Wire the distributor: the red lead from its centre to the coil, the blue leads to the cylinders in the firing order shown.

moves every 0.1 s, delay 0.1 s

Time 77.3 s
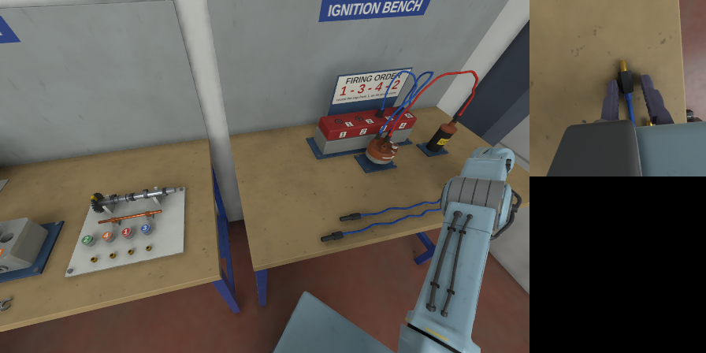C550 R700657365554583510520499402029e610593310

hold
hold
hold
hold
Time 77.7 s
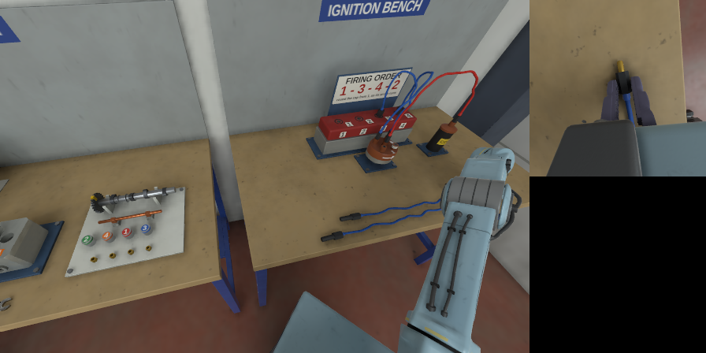C550 R700657365554583510520499402016e610593310

hold
hold
hold
hold
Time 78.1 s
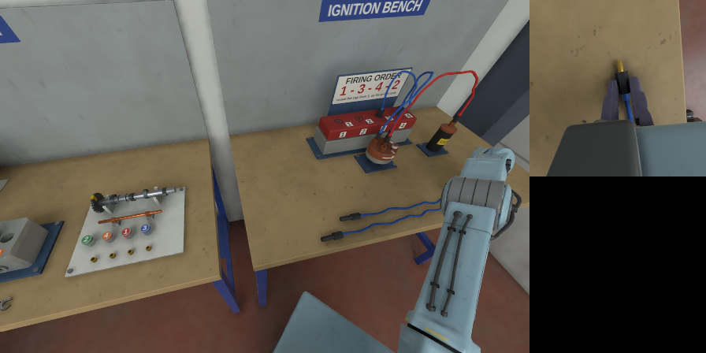C550 R700657365554583510520499402015e610593310

hold
R499491501501501501500
R497479502503502502500
R493464504507504504500
R489454506512507508500
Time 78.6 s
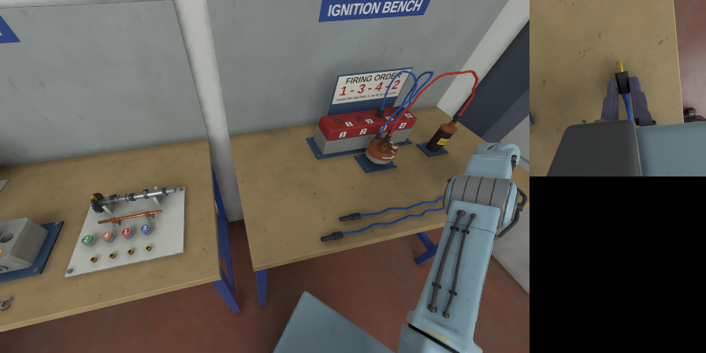C550 R699651365553584512518503402015e610591309

R485447507517510512500
R483446507520511515500
R481447508520512516500
R479448509520513518500
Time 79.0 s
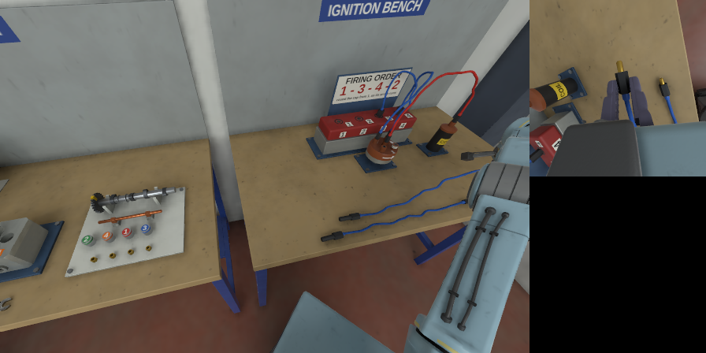C550 R692629368540587527500530405015e609576303

R475449510519513519500
R472453510517512520500
R463461514516512522500
R456470516515513523500
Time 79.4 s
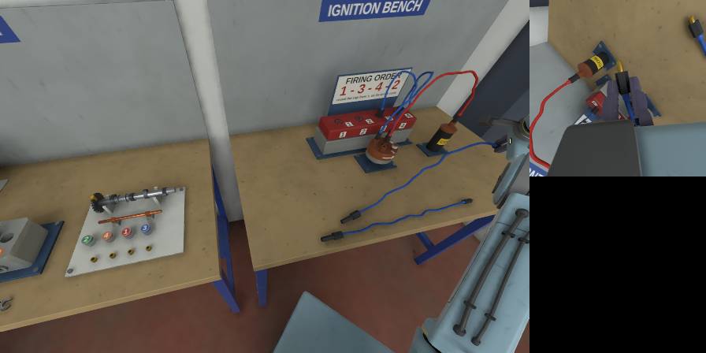C550 R681607373522586545470550419015e608565297

R450481517514512523500
R446489519513512524500
R446497519512511525500
R445503519510510526500
